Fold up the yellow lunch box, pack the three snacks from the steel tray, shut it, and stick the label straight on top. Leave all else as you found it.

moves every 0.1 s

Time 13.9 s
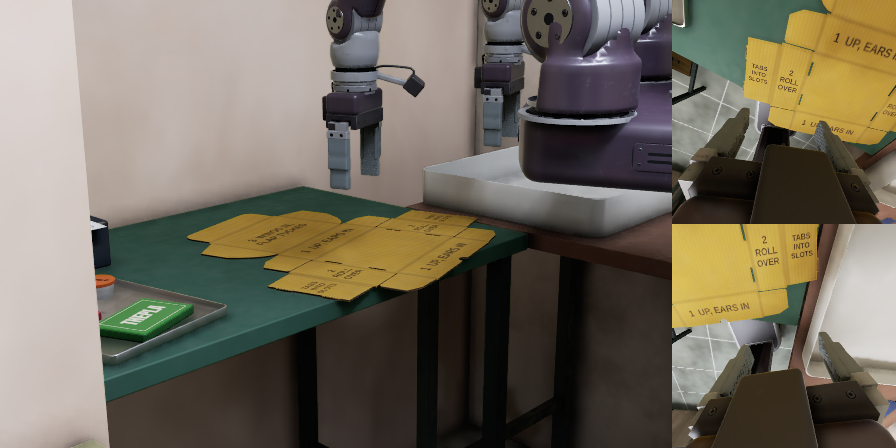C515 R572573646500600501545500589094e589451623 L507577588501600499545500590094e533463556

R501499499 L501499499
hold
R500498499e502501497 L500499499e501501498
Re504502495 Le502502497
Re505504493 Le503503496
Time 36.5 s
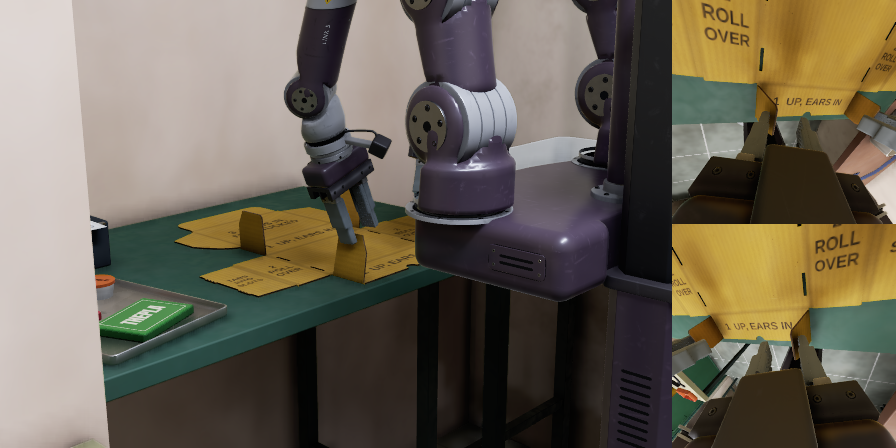C515 R537599622483594471567533566040e574483617 L510599593530594517566467567040e513483556

R483512481 L519511518
R486515484 L516515515
R489516488 L512517511
R493516492 L509516507
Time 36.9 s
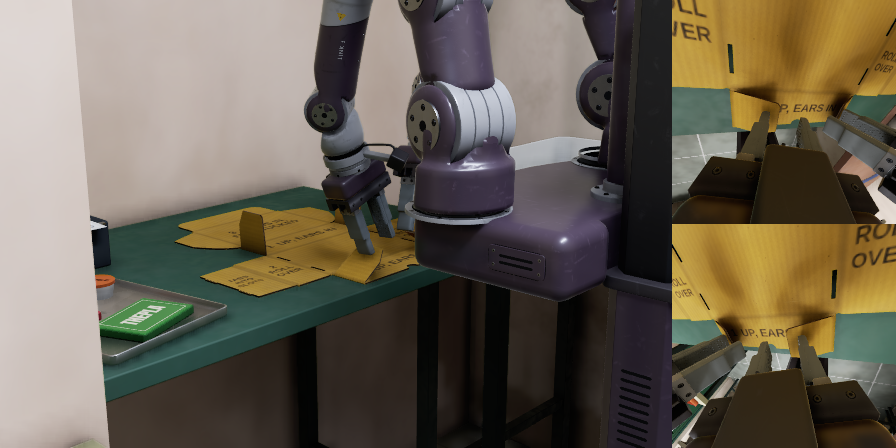C515 R531606616483594471567533566039e567488616 L516605599530594517566467567040e514488563

R496514495 L505513504
R498510497 L503510502
R499505498 L502506501
R501500499 L501500499
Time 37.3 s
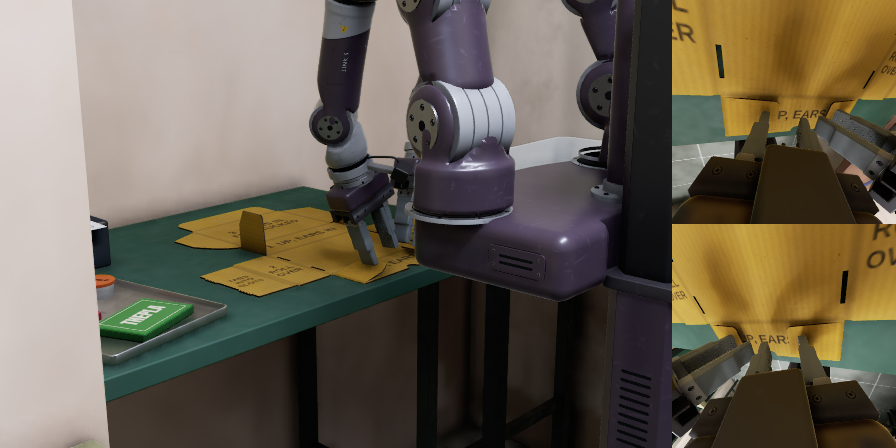C515 R530609615483594471567533566040e564491616 L517609600530594517566467567040e514491566

R503491502 L498491497
R506483505 L495482494
R511478510 L490477489
R515478513 L486478484
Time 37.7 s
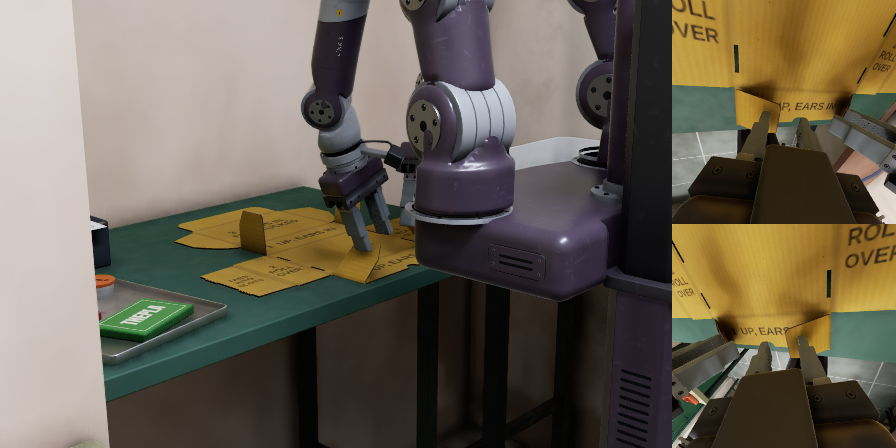C515 R534602618482594471567534566040e569487616 L514602597530594517566466567040e514487561

R518483516504500496500 L483484482496500504500
R518491520509500492504 L479491482492500508503
R509501530511500489500 L470501490489500511500
R499509540512500489514 L461509500489500512514
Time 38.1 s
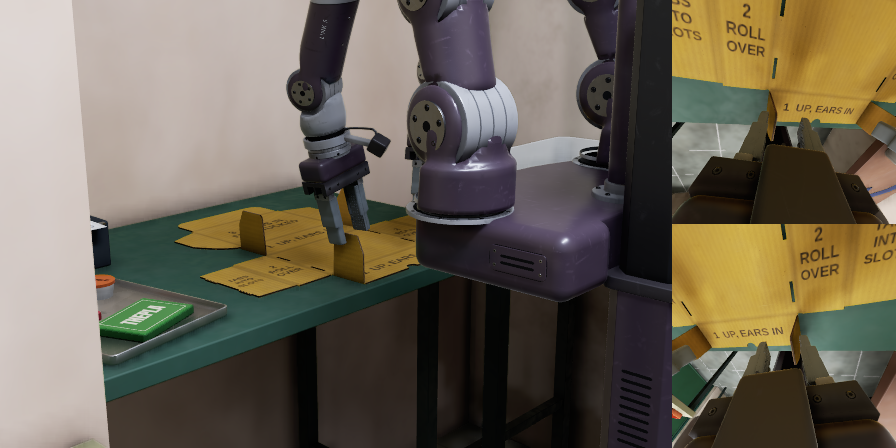C515 R539600629493598482570518569056e572483616 L503600591519598506569482570056e513483558

R495512547511500493500 L454513504493500511500
R498511549509500497518 L451512502497499509519
R506509548507501500500 L452510493500499506500
R512509547505501501519 L453509486501500505518
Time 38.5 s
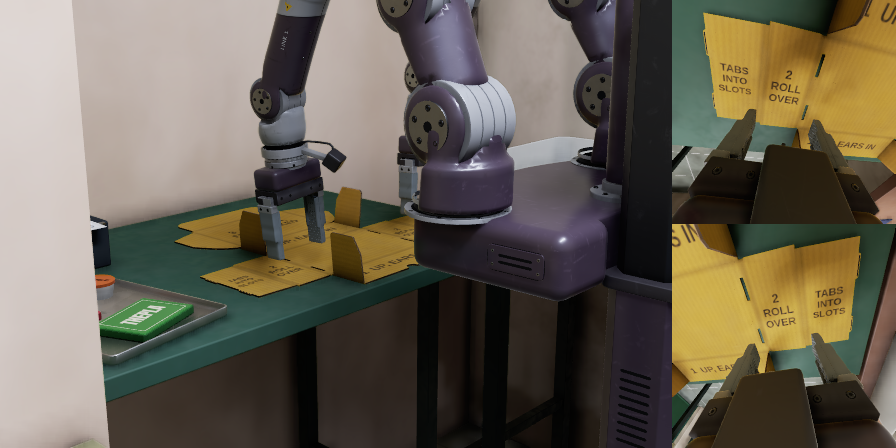C515 R540604649497600492571508570090e569488625 L483605591509600503570491571090e505488562

R515509548504500502500 L452509483501500504500
R514509545 L454509484501500504500
R509505529502500501500 L471506490
R504502511502500500500
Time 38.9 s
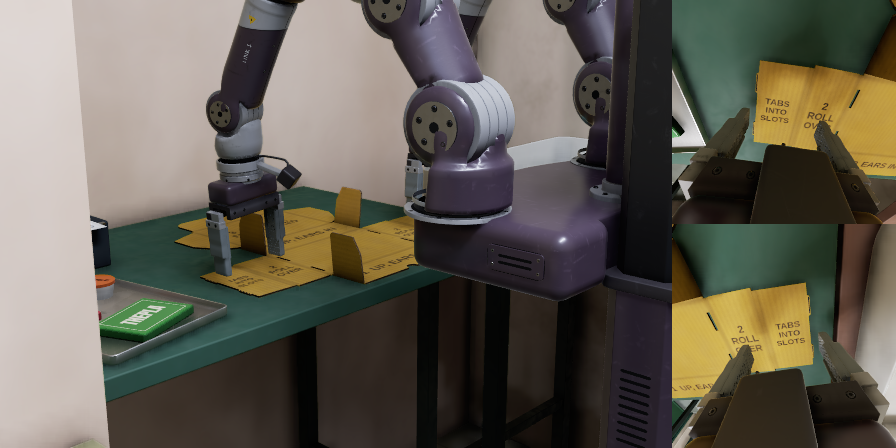C515 R545607665495600495571507570094e572492635 L467608586506600504570493571094e495492559

L499499498
R501499499
hold
hold
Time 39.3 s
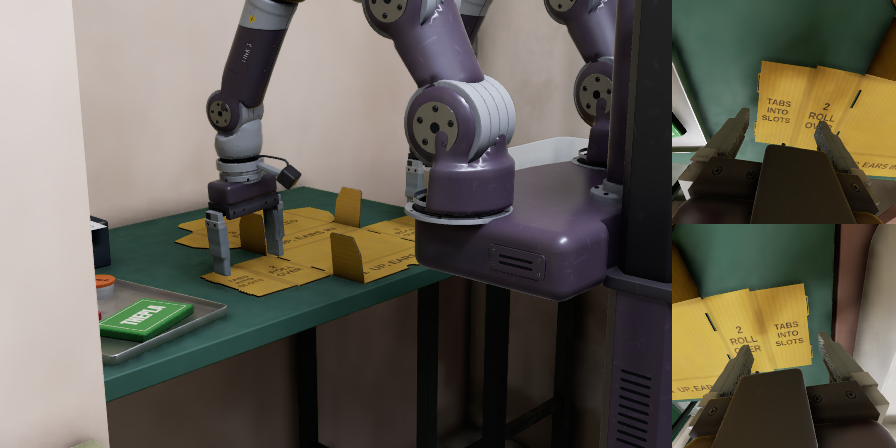C515 R545607664495600496571506570094e572492635 L467608585505600504570493571094e495492559

hold
hold
R498510500 L502509501
R495520500501500499500 L502518502499499501500
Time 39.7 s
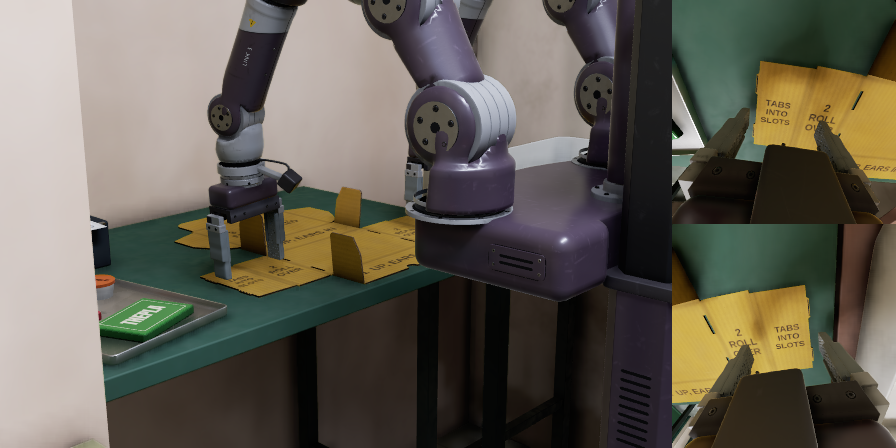C515 R544611665496600496571506570094e571494635 L468611586505600504570494571094e494493560

R496518500 L501517502
R498509500 L500510501
R501503499
hold
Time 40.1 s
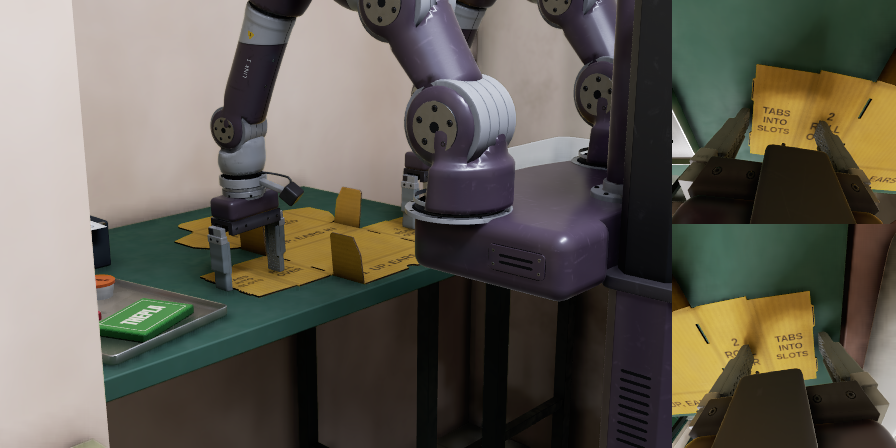C515 R543614665496600497571505570094e568497637 L467614586504600503570495572093e493496562

L501501499
hold
R501501498
R499501497 L503501501
